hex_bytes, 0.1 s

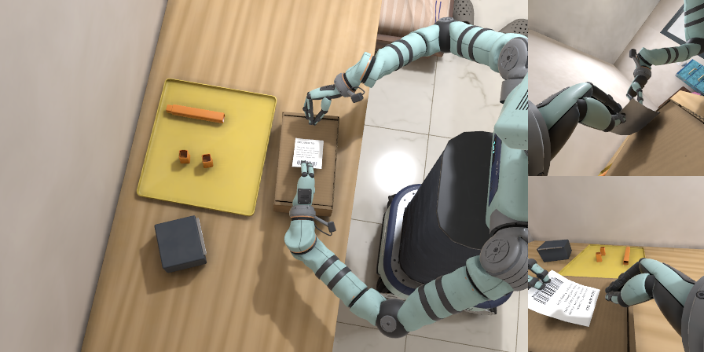R 94 1663 674, -25 71 -66, -93 0 36, 0, tips 11 33 104, 18 40 105, 3 41 105. L 78 1659 544, 1 53 85, -1 85 -53, 0, tips 13 -35 103, 18 -42 104, 3 -43 105. Base. Camera 2567, -2 95 30, 100 2 0

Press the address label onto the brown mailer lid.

80E7FA819800800800FFF800800800800800800800800800801855810800800800FFF800800800800800800800800800800800800
